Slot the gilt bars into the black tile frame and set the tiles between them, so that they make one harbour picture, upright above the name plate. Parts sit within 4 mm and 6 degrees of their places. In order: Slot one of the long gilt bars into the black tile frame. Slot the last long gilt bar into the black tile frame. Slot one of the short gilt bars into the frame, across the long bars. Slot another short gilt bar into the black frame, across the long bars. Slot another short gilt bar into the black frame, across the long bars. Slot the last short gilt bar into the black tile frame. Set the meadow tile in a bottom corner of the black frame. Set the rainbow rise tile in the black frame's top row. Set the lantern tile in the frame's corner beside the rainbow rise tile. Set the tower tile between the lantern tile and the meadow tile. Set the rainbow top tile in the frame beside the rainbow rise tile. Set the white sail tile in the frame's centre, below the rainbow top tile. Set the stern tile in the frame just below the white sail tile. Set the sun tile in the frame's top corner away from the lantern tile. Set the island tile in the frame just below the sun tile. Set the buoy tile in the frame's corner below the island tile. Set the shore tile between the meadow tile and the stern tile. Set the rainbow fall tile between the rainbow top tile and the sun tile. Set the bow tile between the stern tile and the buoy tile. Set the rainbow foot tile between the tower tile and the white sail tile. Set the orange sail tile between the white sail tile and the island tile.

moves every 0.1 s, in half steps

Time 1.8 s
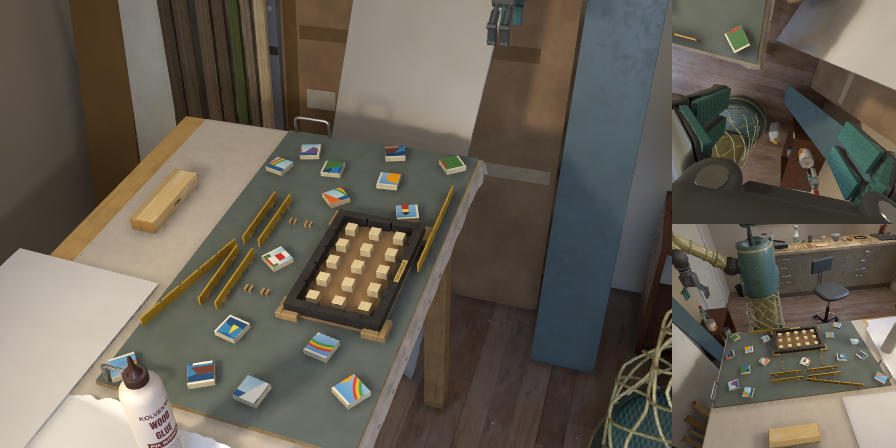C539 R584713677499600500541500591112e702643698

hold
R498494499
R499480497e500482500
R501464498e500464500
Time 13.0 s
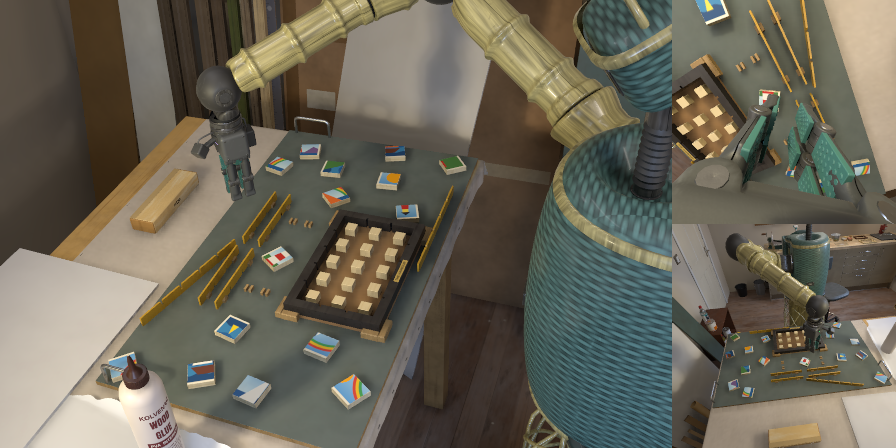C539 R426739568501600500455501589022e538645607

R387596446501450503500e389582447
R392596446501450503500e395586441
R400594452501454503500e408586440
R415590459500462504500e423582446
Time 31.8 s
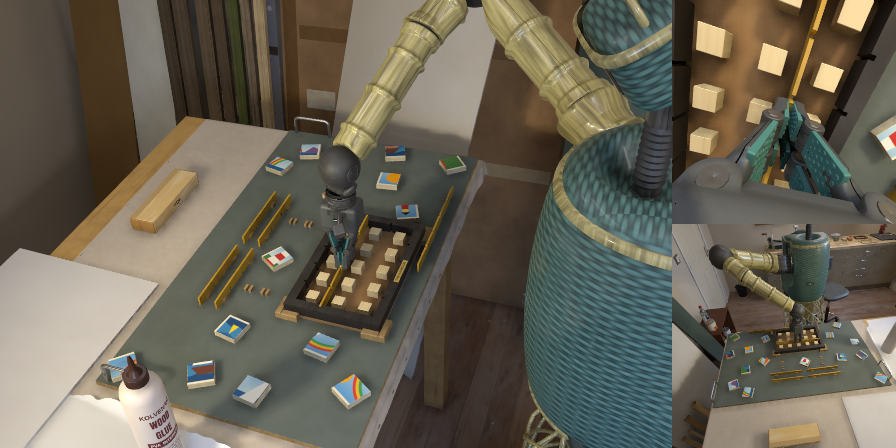C539 R481778557498600496407499536003e558657627

R500506500499500502500
R501506498497500501500
R501506498497500501500
R500506500
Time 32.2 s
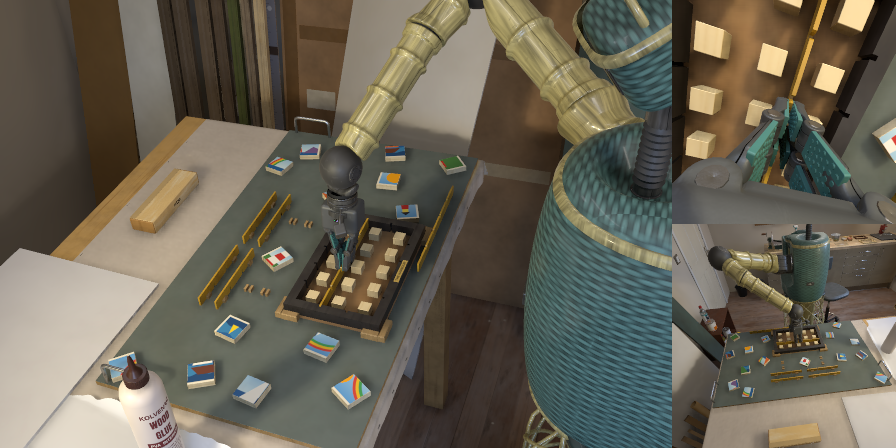C539 R481780557496600493407499537003e559659629

R500504500500500500500
R500504500500500500510
R500504500500498500503
hold
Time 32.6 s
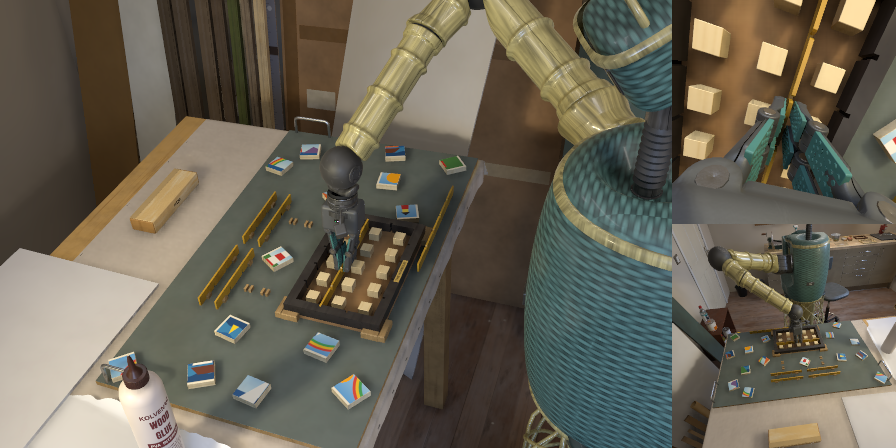C539 R481780557496600493407499536009e560660629

R499502497500500500500
R499498497
hold
hold
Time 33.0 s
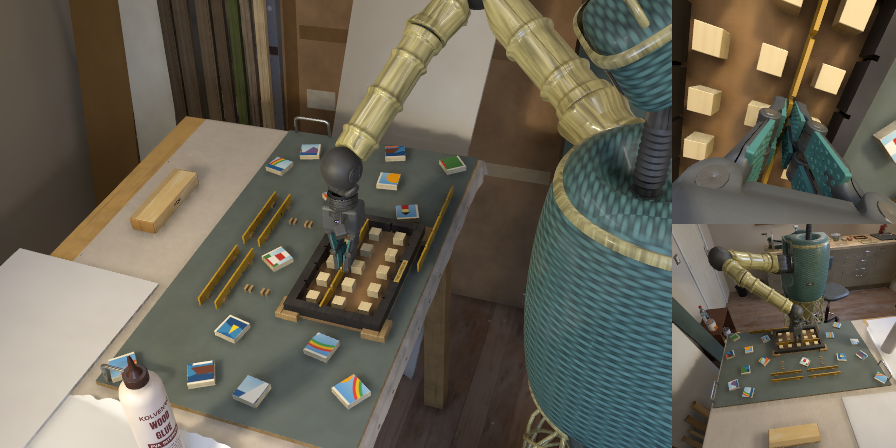C539 R481780557496600493407499536008e559660629

hold
hold
R500490500e505502503
R500478500500500500514e513498506
R503468499
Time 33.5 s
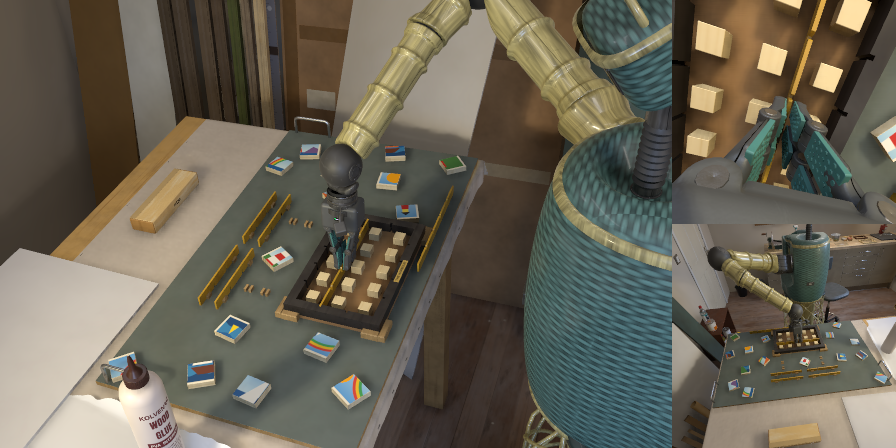C539 R481778557496600493407499536009e561660630

R504464500
R517474511
R534490522503500499500
R555496536e562506526
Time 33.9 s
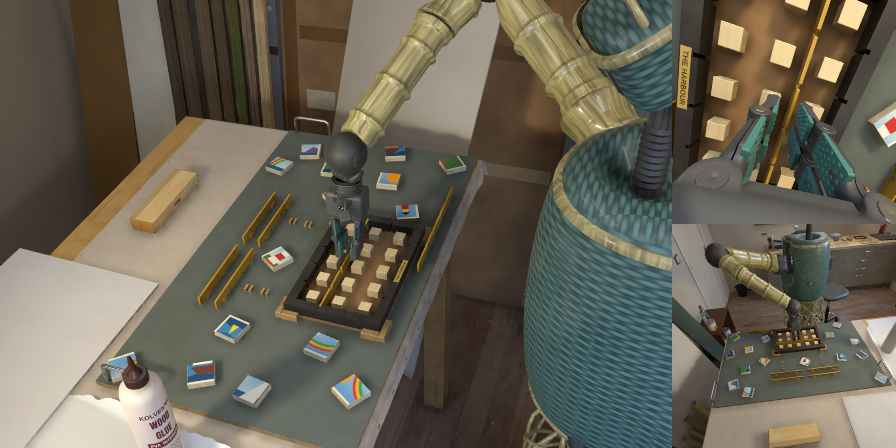C539 R485773560496600493407499536022e567657631

R574500548504500498500e586514537
R590500560e608518539
R598498566504502498500e625524538
R601498565505502496500e634534537
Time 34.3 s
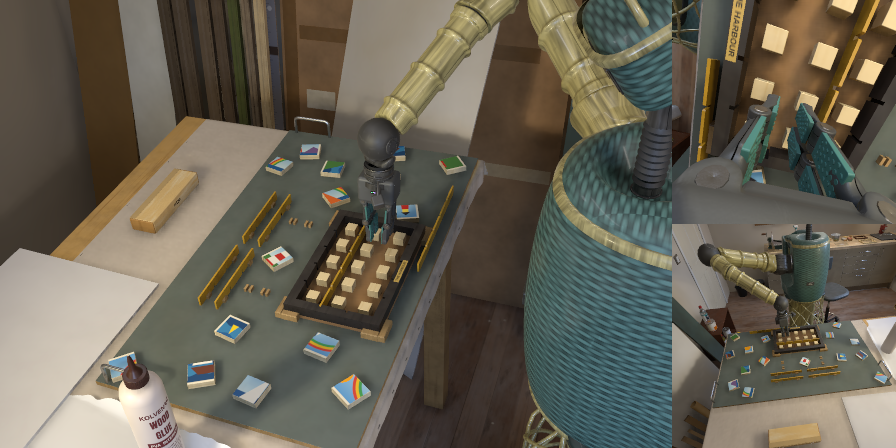C539 R501773571496600495407499536022e591661640

R601500565505500496500e640548531
R594500561e636556522
R587500557504500498500e633568515
R577500550505500496500e620576509
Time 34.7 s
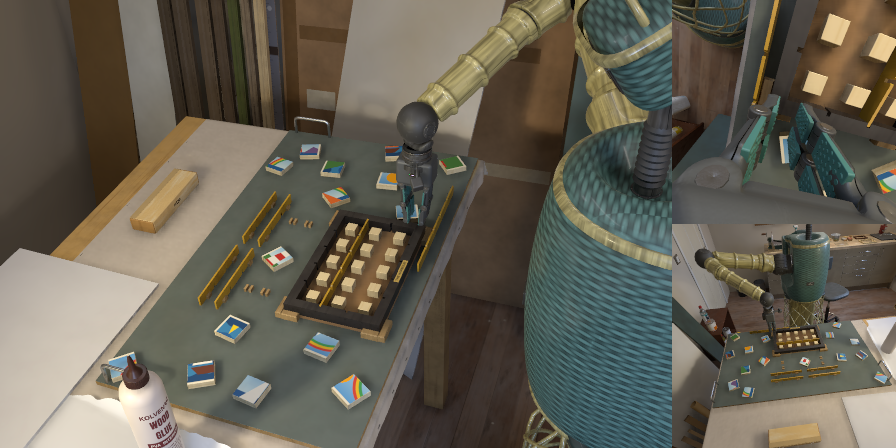C539 R522773585497600497407499537022e623675646

R566500545
R551500535504500498500
R534500522
R517500511
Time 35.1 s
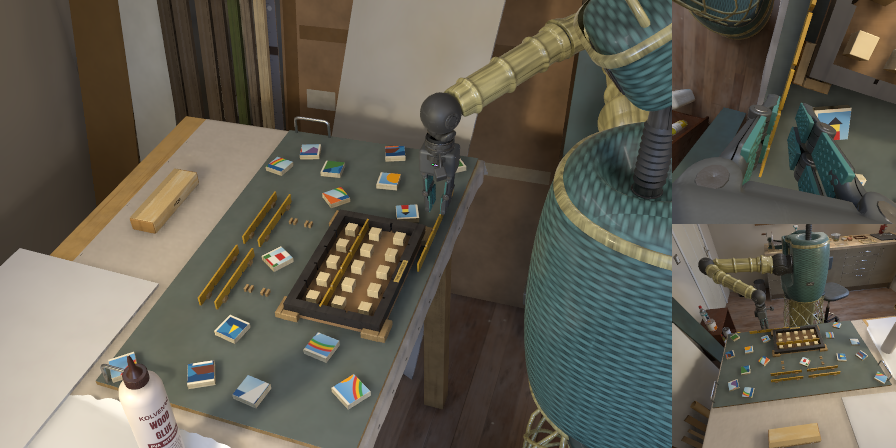C539 R536773594498600499407498537022e643692646

R505500503502500497500
hold
hold
R499512497500500500490
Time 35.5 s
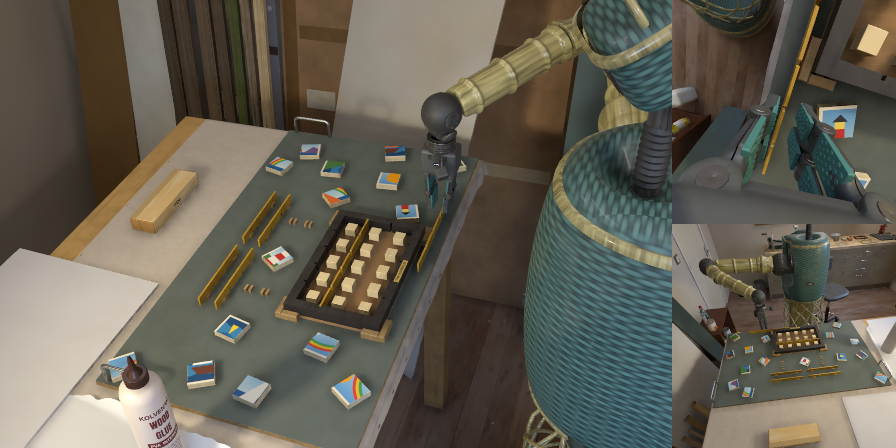C539 R537773595499600500407499537022e644693646

R499524497
R499528497
R499526494
R500522496
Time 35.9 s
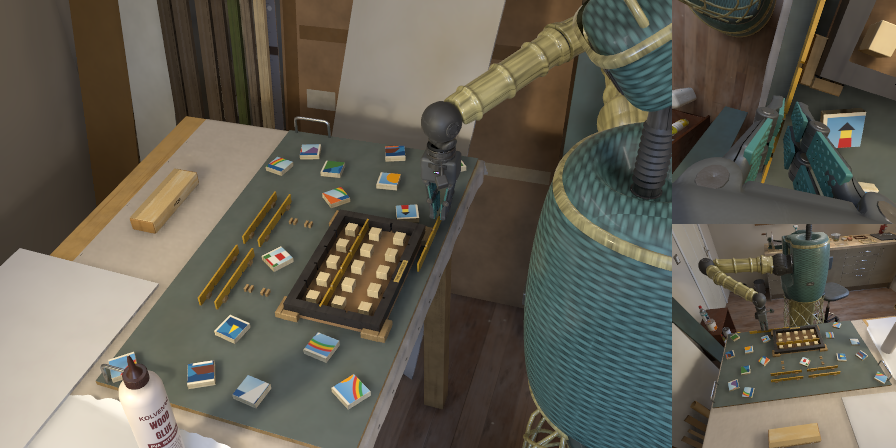C539 R537779594500600500407500537012e641691646

R499516497
R499510497
hold
hold
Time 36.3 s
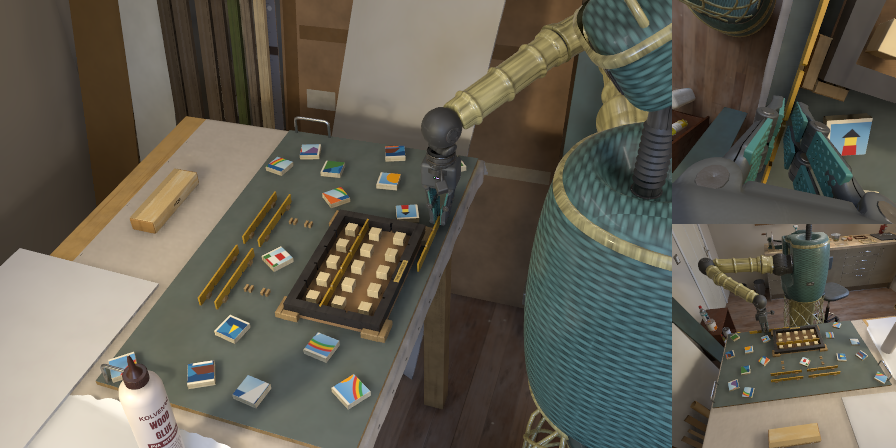C539 R537781594500600500407500537012e640691646

R500500500500500500488
R500500500
hold
hold
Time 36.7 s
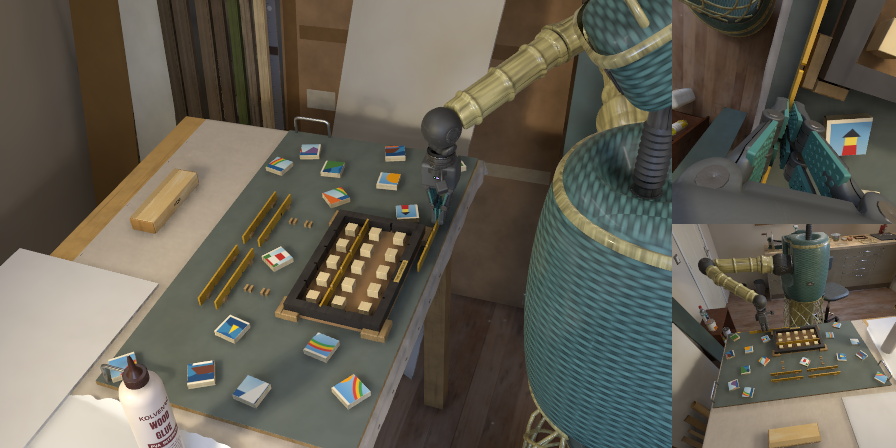C539 R537782594500600500407500537003e640691646

hold
hold
R499488497
R499476497
R493460493
